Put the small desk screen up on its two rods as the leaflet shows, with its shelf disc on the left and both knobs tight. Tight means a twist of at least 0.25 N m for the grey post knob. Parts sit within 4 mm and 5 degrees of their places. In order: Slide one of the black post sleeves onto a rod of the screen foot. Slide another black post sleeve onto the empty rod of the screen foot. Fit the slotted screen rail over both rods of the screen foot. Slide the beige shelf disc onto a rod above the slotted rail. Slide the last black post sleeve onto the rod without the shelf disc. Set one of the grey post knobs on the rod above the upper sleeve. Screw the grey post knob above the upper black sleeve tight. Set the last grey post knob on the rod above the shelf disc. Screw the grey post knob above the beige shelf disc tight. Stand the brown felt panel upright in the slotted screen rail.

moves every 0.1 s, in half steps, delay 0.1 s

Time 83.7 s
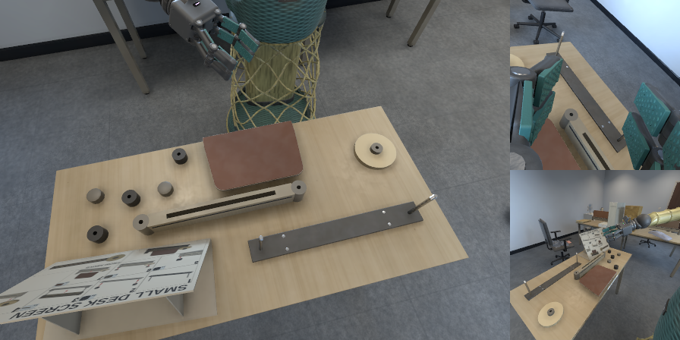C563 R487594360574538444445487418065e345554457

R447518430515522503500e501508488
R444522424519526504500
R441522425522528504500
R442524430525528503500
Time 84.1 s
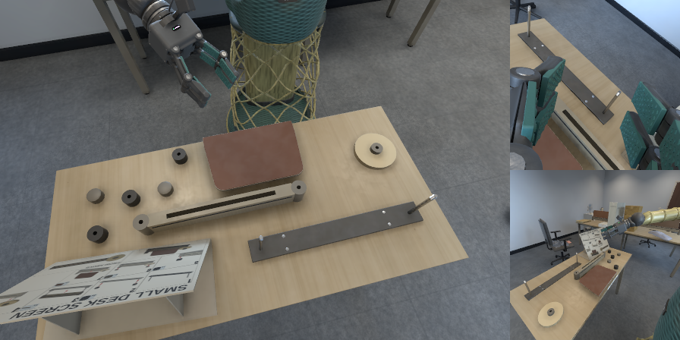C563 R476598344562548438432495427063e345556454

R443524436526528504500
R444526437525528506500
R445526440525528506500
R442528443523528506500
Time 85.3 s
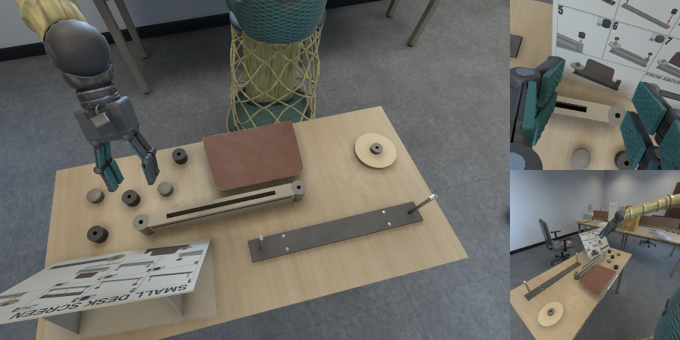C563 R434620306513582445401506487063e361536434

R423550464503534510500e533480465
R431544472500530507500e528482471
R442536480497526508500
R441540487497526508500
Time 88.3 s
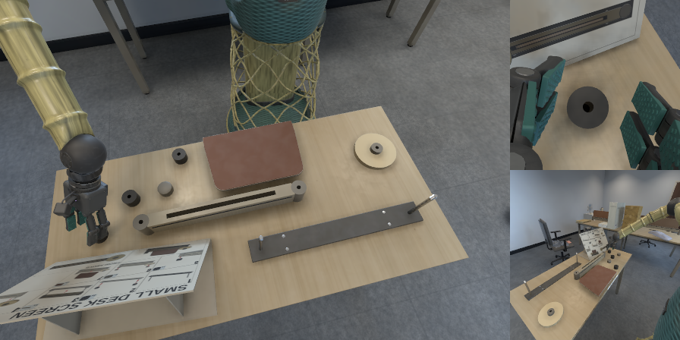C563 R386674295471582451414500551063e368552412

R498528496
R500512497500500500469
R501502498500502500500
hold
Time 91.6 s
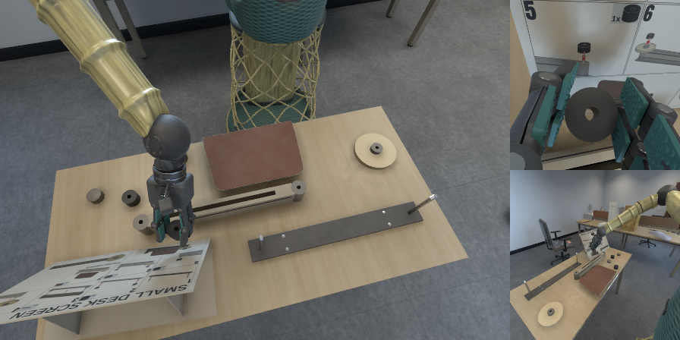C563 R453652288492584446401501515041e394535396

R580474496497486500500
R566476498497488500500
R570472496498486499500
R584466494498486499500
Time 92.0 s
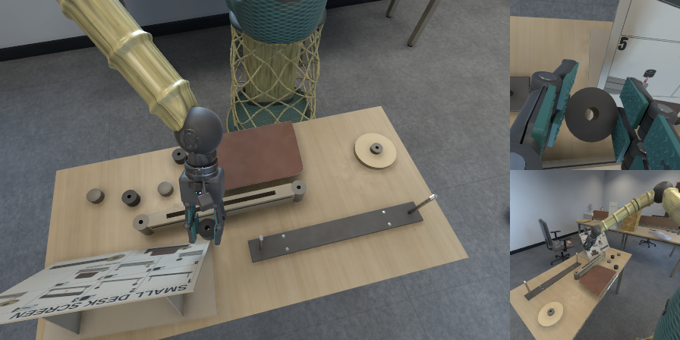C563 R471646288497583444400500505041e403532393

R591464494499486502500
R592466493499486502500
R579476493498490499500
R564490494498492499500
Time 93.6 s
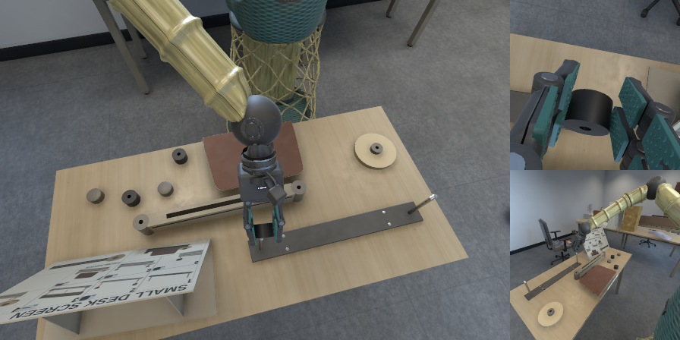C563 R501637286507582443401500489039e419527387

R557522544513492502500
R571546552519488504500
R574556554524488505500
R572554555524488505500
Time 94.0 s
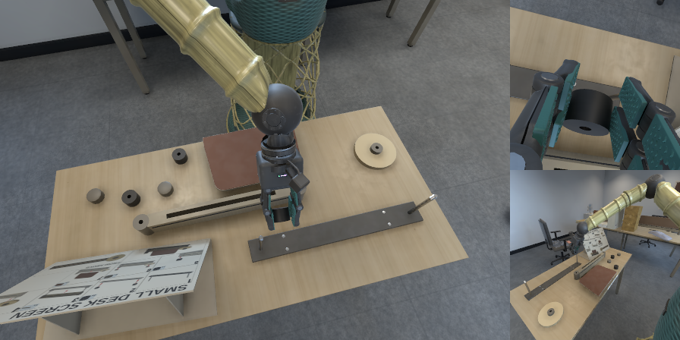C563 R513640295508587452401500483039e425527385

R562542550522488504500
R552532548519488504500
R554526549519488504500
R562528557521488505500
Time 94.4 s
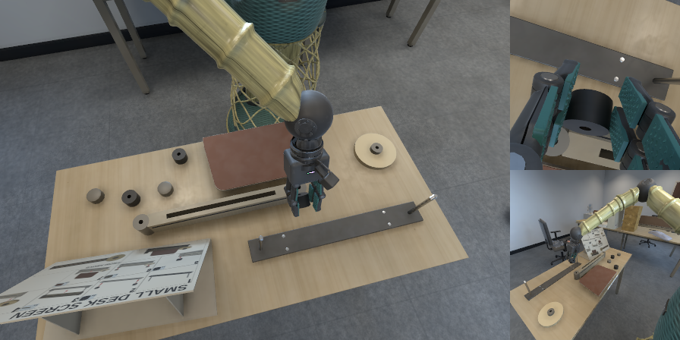C563 R526650307508594468403500474039e433532379

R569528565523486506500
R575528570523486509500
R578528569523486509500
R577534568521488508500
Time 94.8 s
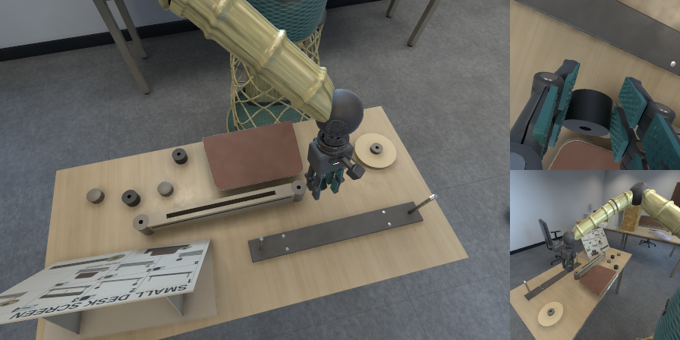C563 R541656321505599484407499464039e444537374

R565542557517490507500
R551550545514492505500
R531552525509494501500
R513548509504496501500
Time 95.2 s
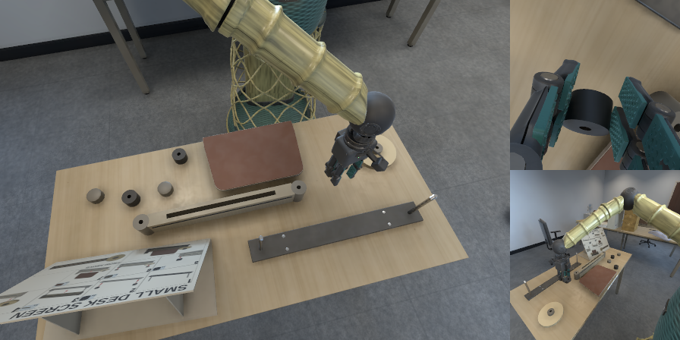C563 R555665333500600498410499457039e457545369

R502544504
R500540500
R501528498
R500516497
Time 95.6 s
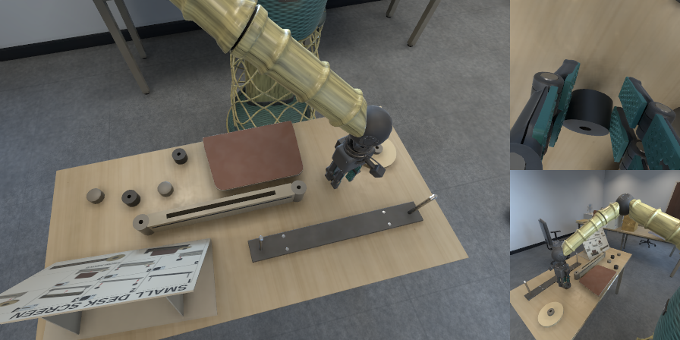C563 R557675335500600500411500455039e461552366

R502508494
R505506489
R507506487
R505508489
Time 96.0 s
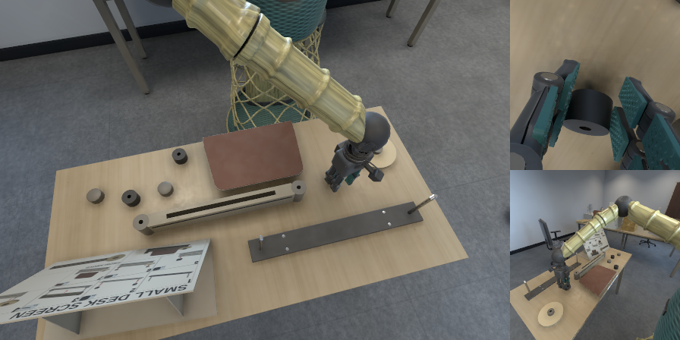C563 R558678333500600500411500455039e462554365

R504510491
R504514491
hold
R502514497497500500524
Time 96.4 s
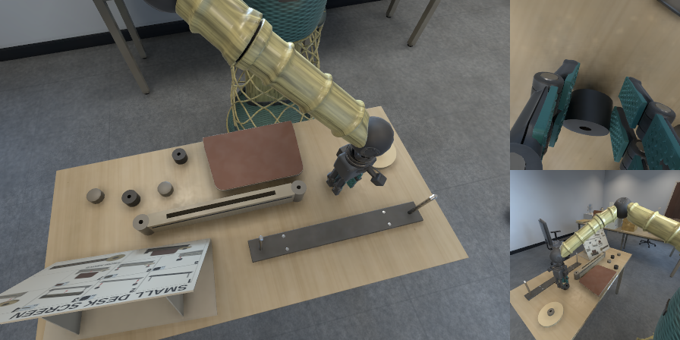C563 R559678331500600502411500455040e463556365

hold
R500512500494498498500
R499500502491498496500
R498494503487500493500
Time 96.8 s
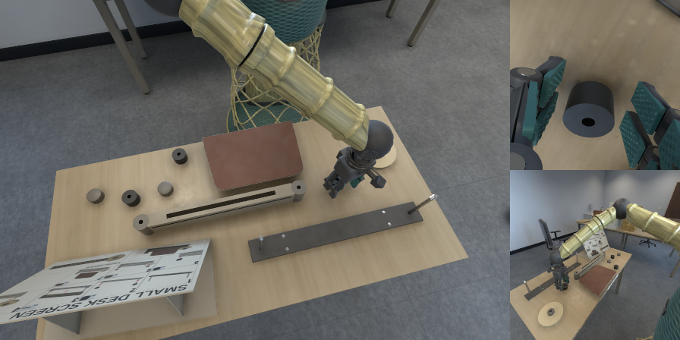C563 R559681331500600500411500455064e463556365

R499494504480500490500
R498496506472500487500
R497494508469500485500e508436523
R496492509469500485500
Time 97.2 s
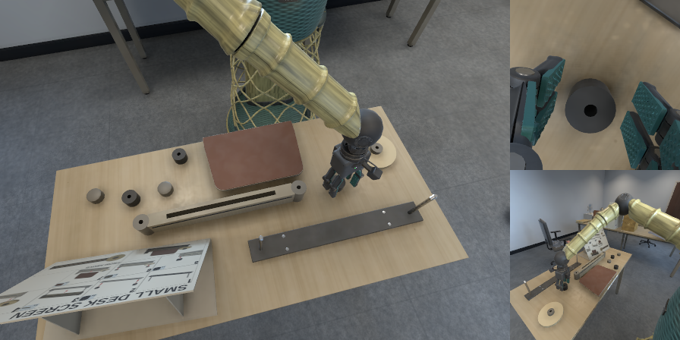C563 R558680332507599486411499455064e462549367

R496492509469500485500
R496494509469500485500
R496494509472500484500
R497494508473500486500
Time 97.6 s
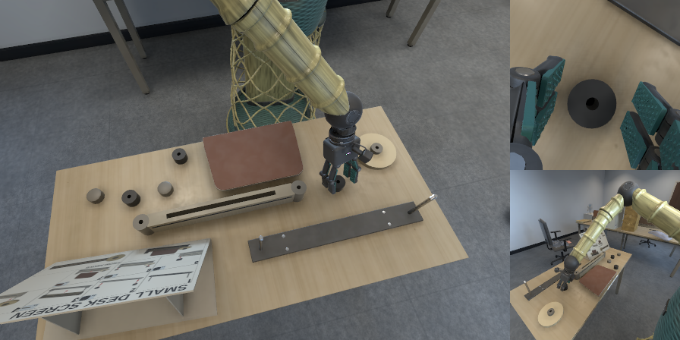C563 R557678334518591463411499455064e465538372

R498496503478502489500
R500498503486502492500e477524491
R502498501492500497500
hold
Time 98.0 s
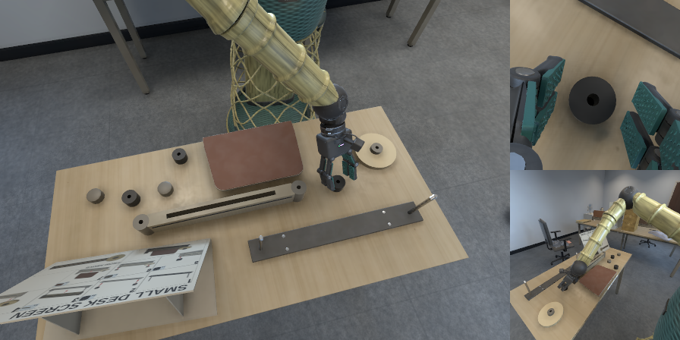C563 R557677335525583450410500456064e458543370

hold
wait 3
R499500502
hold
hold
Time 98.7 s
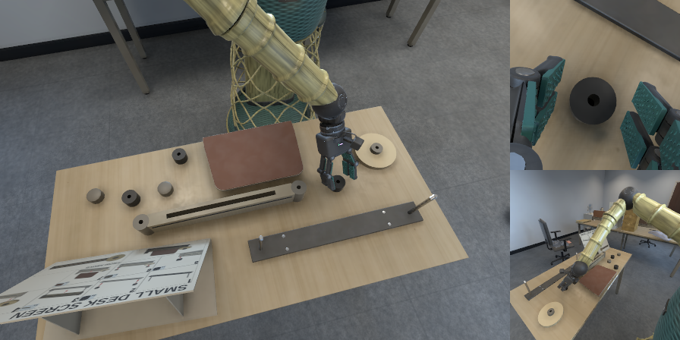C563 R557677335525582449410499456064e458543369

hold
R504512491
R507522483498498499500
R506520485
R501510491500500500468
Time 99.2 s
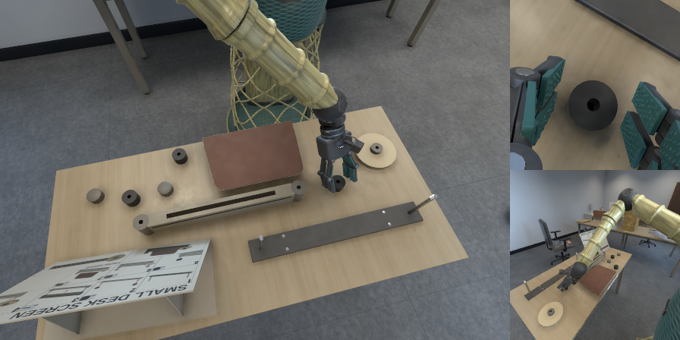C563 R558680334526582449411500455064e459546368

hold
hold
hold
hold
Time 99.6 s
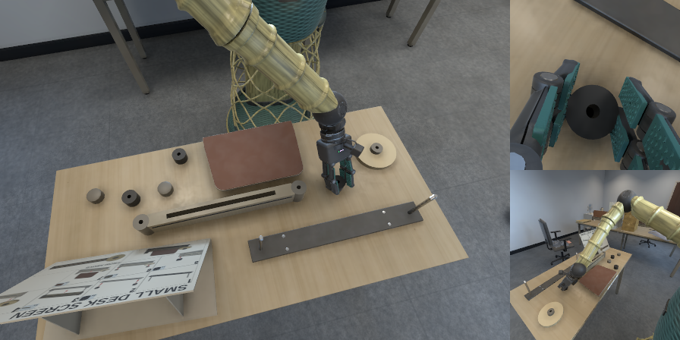C563 R558681332526582449411500455040e459547368

R500502500498502499492
R500498500
R500480500500500500500
R502462501
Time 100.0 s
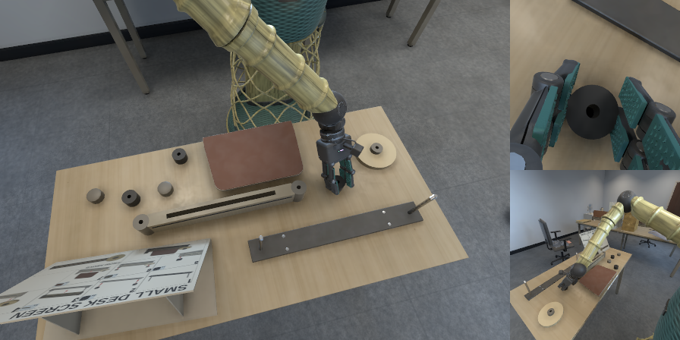C563 R558681332525582448410500456040e459547368

R502452501
R502456501
R500474500
hold
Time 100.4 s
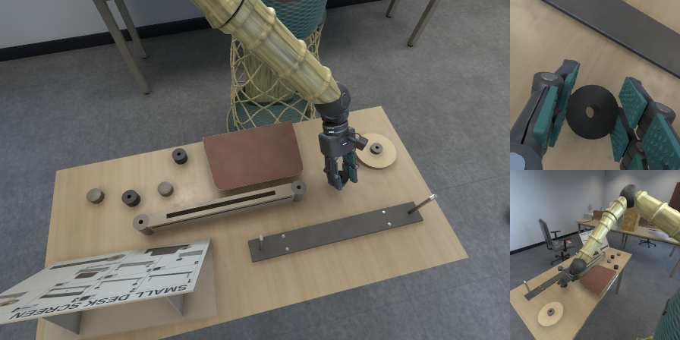C563 R558672332525582448410500455040e458540371

hold
hold
R488490489500502500500e495488506
R474480478500504500500e486478512
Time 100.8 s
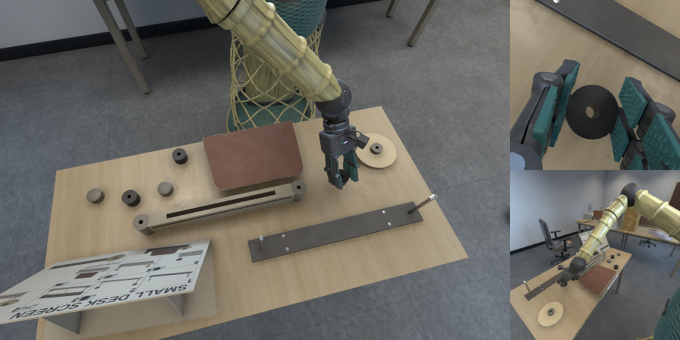C563 R557671332525582448410500456040e458539371

R461472469500506500500
R451468462499510502500
R447468457499510502500
R447468457499510502500
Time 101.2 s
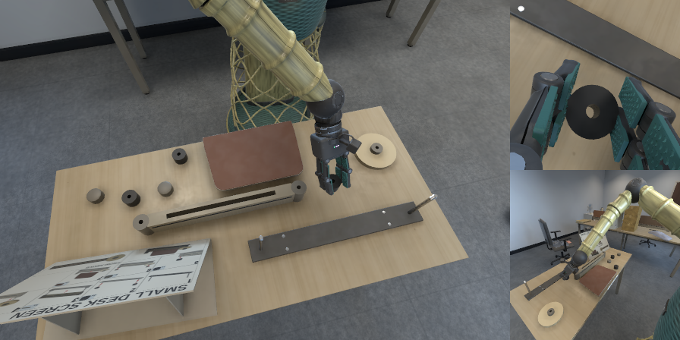C563 R548665325522582447408499461040e452534374

R445470457499514502500
R443472456498514503500
R445476457499514502500
R446476458499514502500
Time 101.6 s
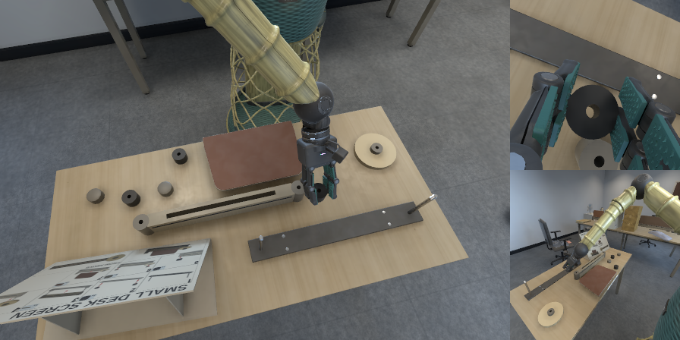C563 R536659315516581444405498469040e446529378

R445470457497514500500
R442466453498514499500e475478517
R434458447501516498500e475474521
R432448443501518498500
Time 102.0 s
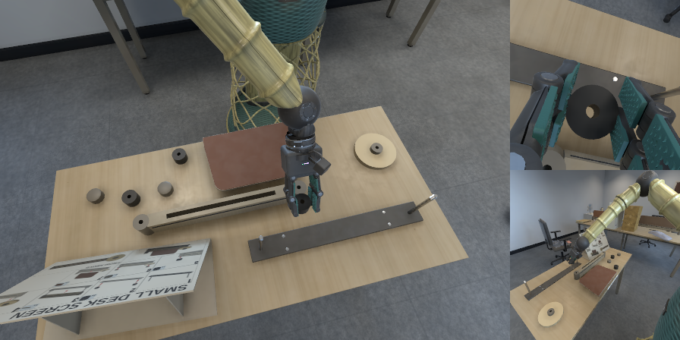C563 R523652305510581442402498480040e440525381

R431444442501518498500
R432444443501516498500
R440458449501512498500
R449474455500508500500
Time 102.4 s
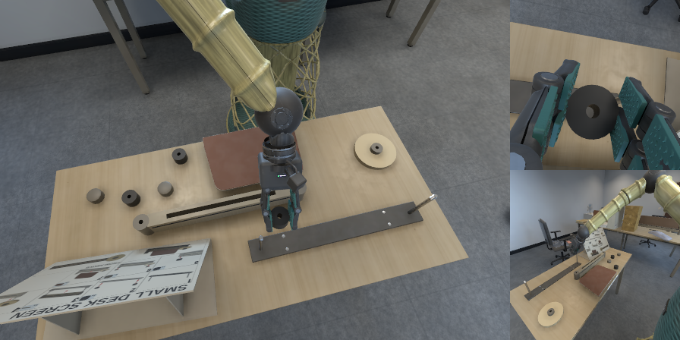C563 R508641292504582442400500492040e433520386

R464498469500504500500
R479516482500502500500
R490514493
hold
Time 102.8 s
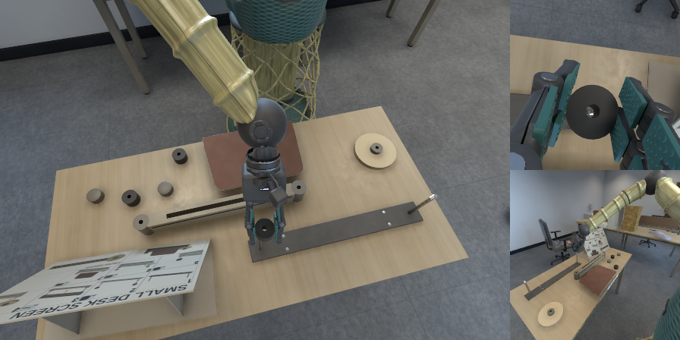C563 R501641286503582442400500495040e429522386

R502498501
hold
hold
hold
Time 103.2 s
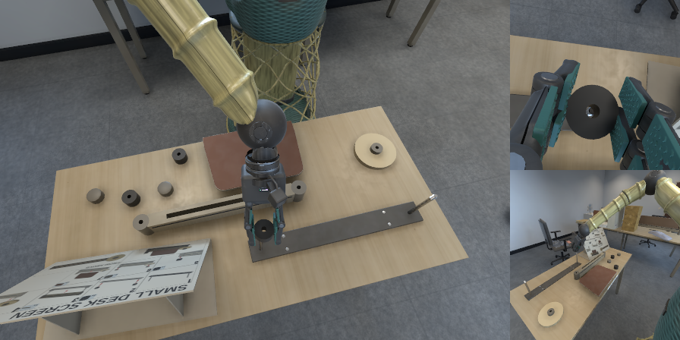C563 R501641286503582442400500495040e429522386

R495510496
R489520492
R490522493
R497518498
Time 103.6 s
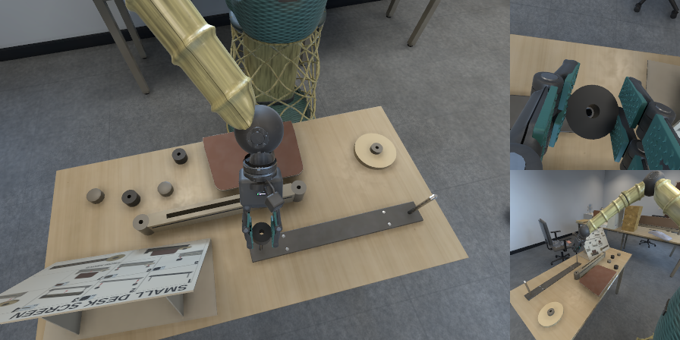C563 R500644284503582442400500495040e428524385

R500512500
R502510501
R502508501
hold
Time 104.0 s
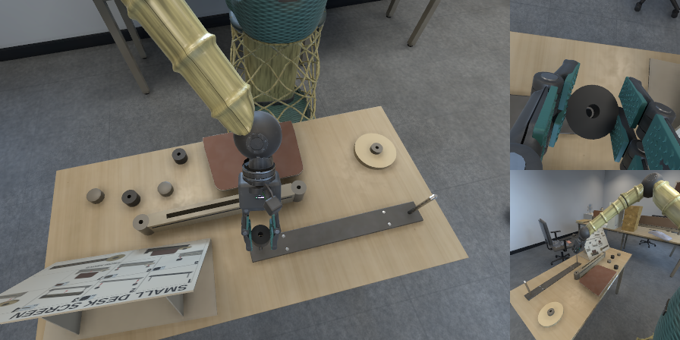C563 R500647284503582442400500495040e428526384

hold
hold
R500516500
R500536500
R500556500
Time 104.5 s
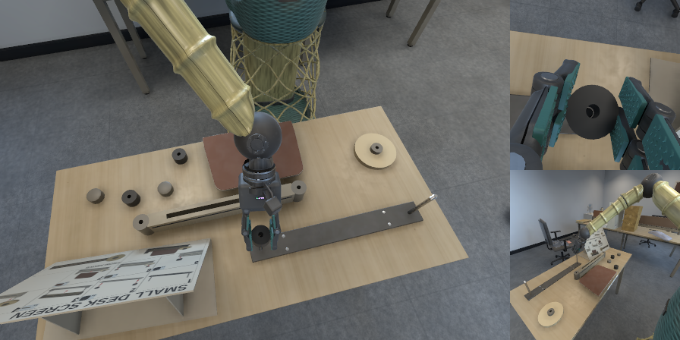C563 R500649284503582442400500495040e429527383

R500564500
R500568500
R500568500
R500568500
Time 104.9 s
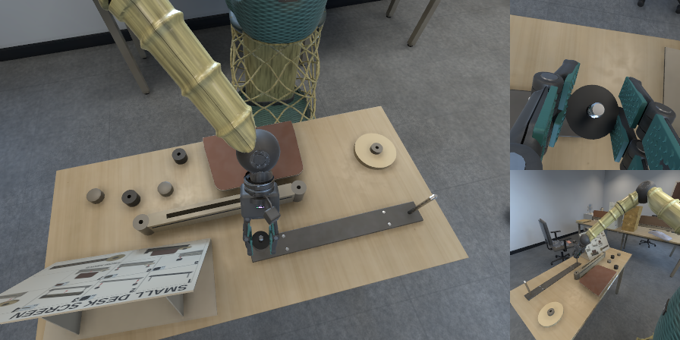C563 R500662284503582442400500495040e430535378

R500566500
R500552500
R500536500
R500520500
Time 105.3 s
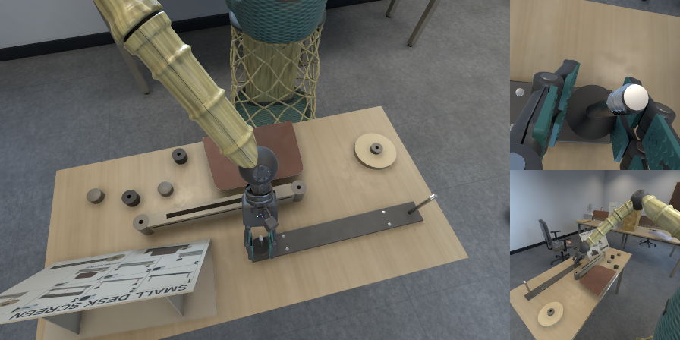C563 R500676284503582443400500495040e431545373

R500510500e507502497
Re506498499
hold
hold
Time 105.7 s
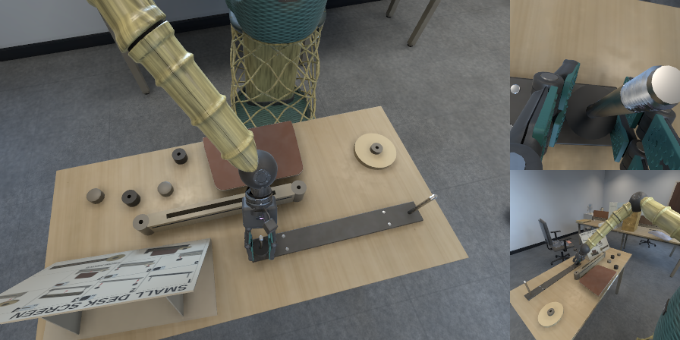C563 R500679284503582442400500495040e432547372

R500500500500500500520
hold
hold
hold
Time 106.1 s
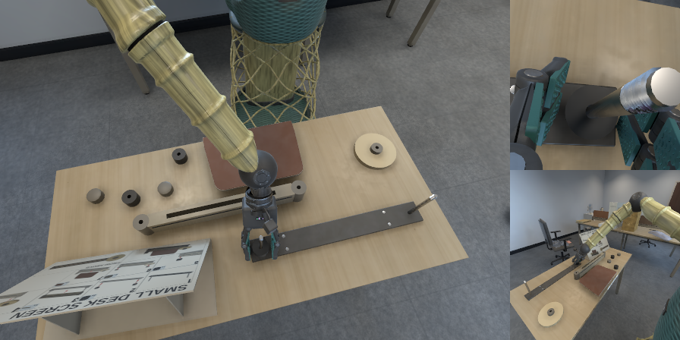C563 R500679284503582442400500495060e432547372

R499490504
R502474511
R501454518
R498438526
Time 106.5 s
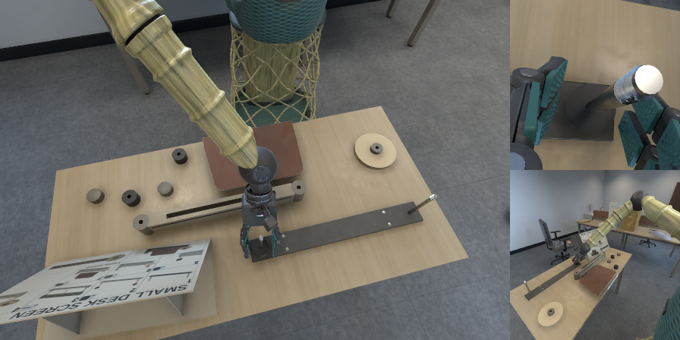C563 R500676286503582442400500495060e431545373

R493440534500502500504
R485452544
R472468556503506500500
R454482573503512500500
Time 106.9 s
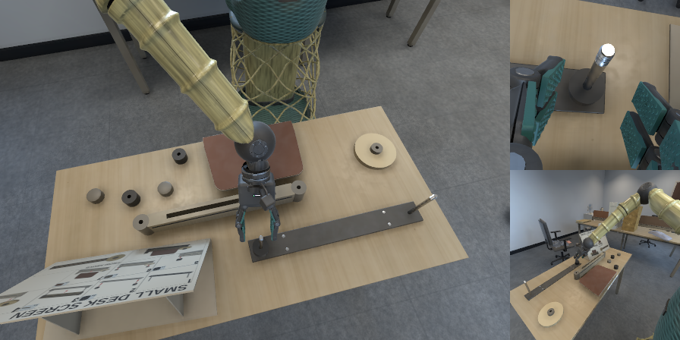C563 R497664294502582442400500496064e426535379

R443494582503516500500
R436500582504520501500e450480535
R431502578504522501500e453482535
R429502577504524501500
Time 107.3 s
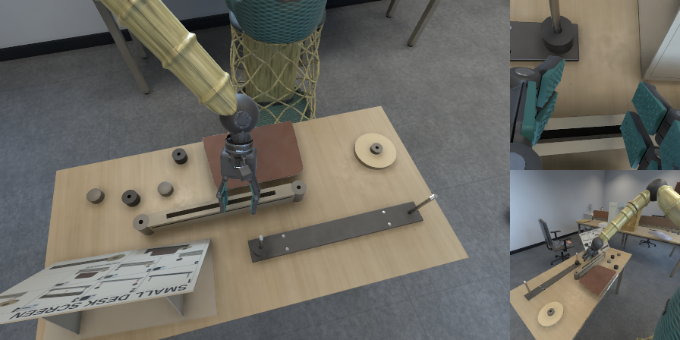C563 R484662312495583444400500509064e414530387

R427502573504524501500
R426500568503522500500
R435498559502520501500
R445498552502518501500
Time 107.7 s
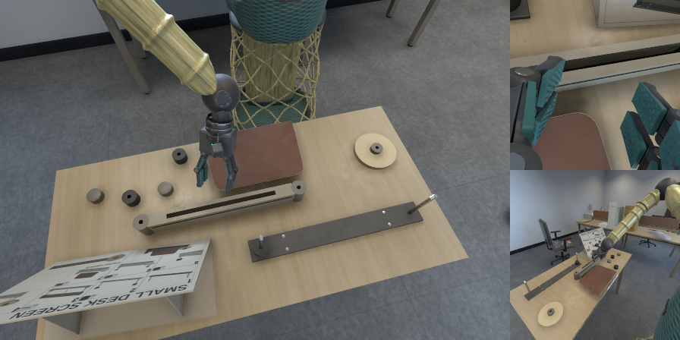C563 R468662327486584447403501526064e402528396

R453496545502518501500
R453494545502516501500
R449492550502516501500
R447490556500518500500
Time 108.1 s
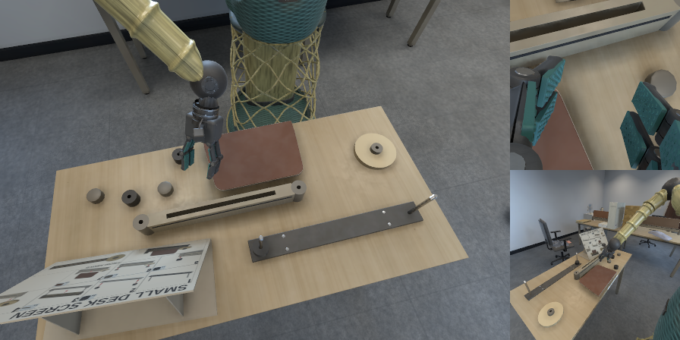C563 R457661337480584450407500537064e393527403

R443490562500518500500
R437490570500520500500e450494555
R441494568500518500500e454498553
R452506556499514502500e459510539
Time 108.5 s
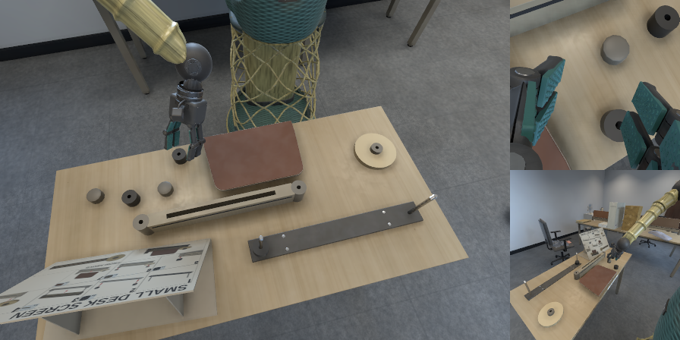C563 R444659351474584453413501550064e381527414

R466520540500510503500
R479530522502506501500
R489524512502504501500
R496512505
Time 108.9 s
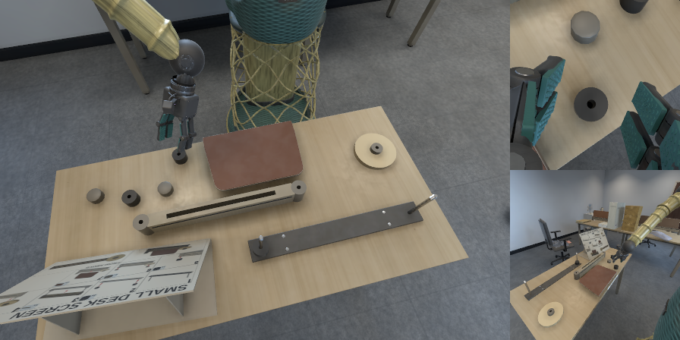C563 R437663359470584454416500555064e375530419

hold
hold
R497518498
R492538497
